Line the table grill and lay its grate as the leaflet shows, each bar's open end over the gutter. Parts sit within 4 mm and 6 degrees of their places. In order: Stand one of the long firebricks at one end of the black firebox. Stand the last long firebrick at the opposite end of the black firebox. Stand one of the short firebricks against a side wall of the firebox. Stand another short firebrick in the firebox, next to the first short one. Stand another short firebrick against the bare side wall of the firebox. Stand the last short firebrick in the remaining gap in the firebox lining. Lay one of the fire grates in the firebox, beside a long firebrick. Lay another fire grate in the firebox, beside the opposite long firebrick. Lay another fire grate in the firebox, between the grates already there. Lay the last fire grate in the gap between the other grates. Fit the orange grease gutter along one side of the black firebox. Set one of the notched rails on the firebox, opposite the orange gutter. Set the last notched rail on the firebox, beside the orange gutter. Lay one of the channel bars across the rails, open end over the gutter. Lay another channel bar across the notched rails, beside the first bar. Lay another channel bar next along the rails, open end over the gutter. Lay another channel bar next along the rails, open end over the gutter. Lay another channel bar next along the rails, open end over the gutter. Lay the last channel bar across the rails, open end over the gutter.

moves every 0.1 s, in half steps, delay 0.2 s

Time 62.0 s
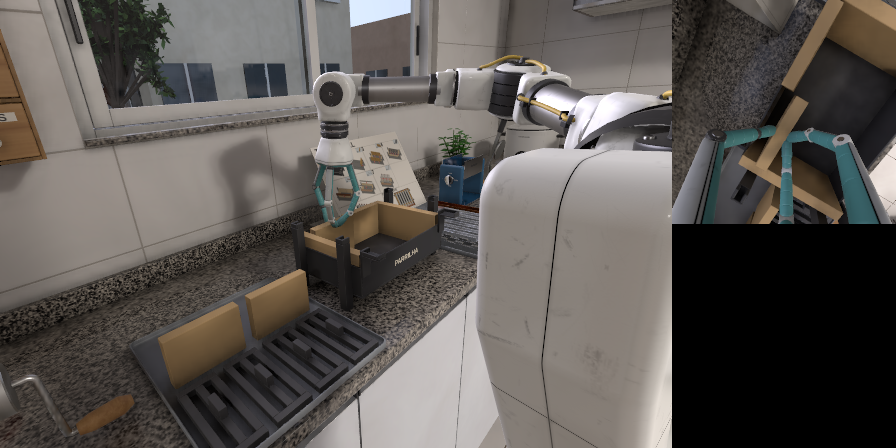C520 R493569446493599507570510429012t500480699i505508696m495508696e586501430

R482498514
R486496509
hold
R496498502
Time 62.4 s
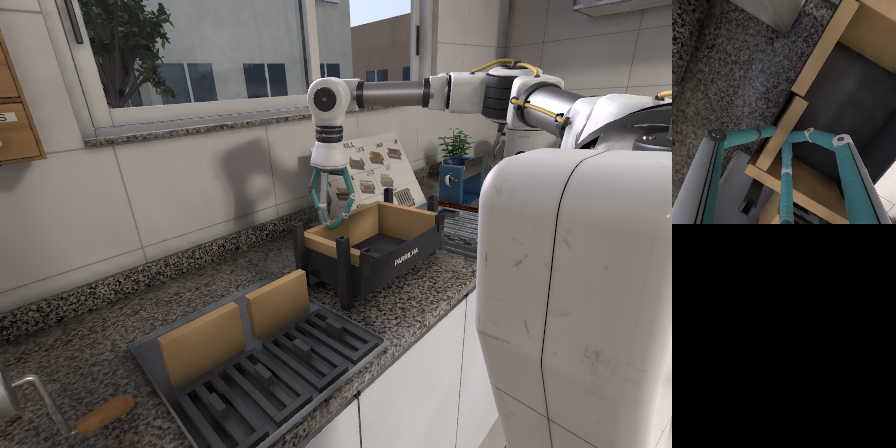C520 R490570449493599507570510429012t500480699i505508696m495508695e583502430

R499502499
R499504499
R500506497
hold
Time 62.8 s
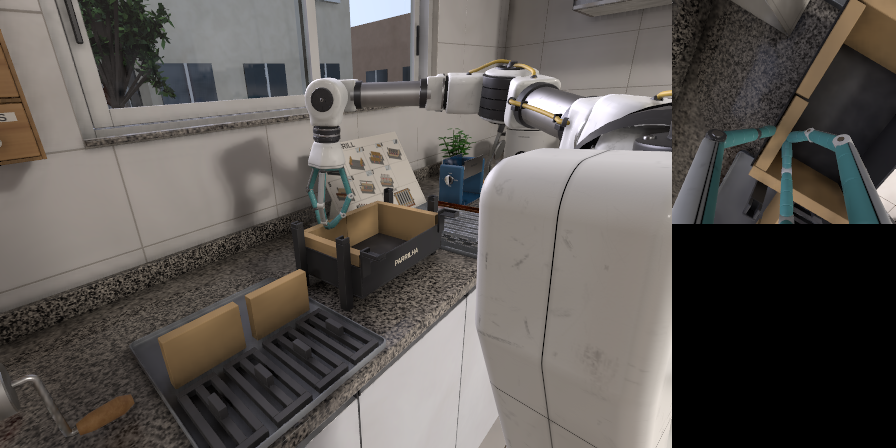C520 R489571449493599507570510429012t500480699i505508695m495508695e582502430

hold
R500500497
R499496499
R500494497
R500492497
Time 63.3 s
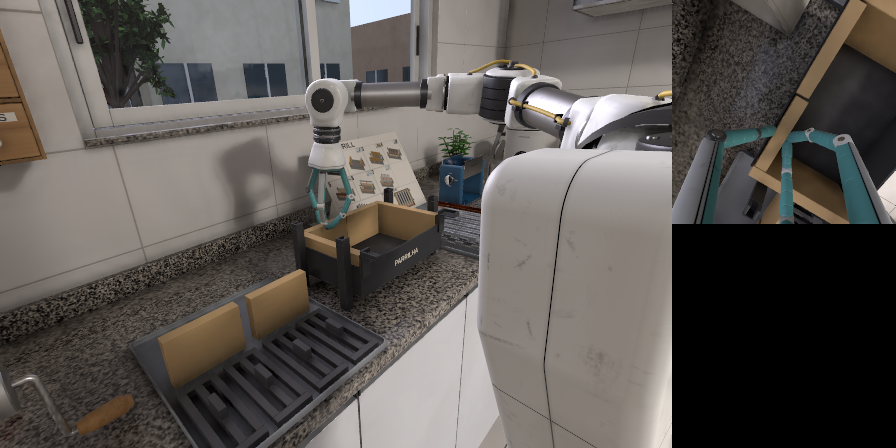C520 R489571449492599507570511429012t500480699i505508695m496508695e582502430

R500490497
hold
hold
hold
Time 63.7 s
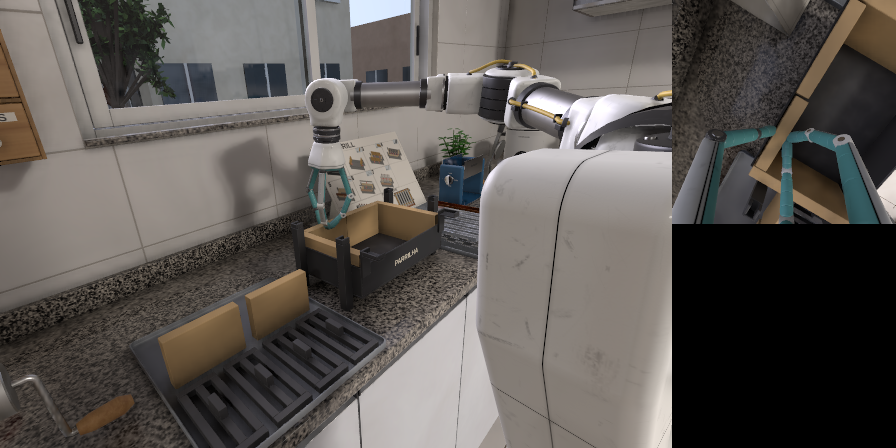C520 R489571449493599507570510429013t500480699i505508695m495508695e582502430

hold
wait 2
R500494494503500503500
R500494494504500504500
R500492494506500505500
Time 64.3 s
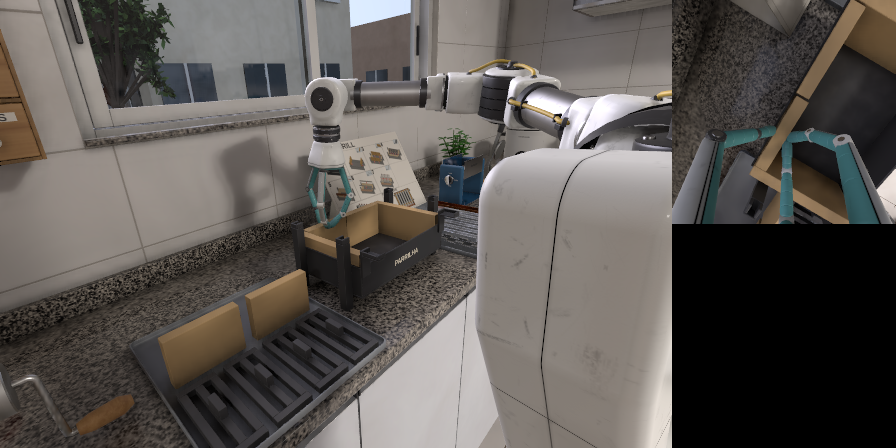C520 R489570449493599507570510429013t500480699i505508695m495508695e582502430

R500494494506500505500
hold
R500498494
R500500497
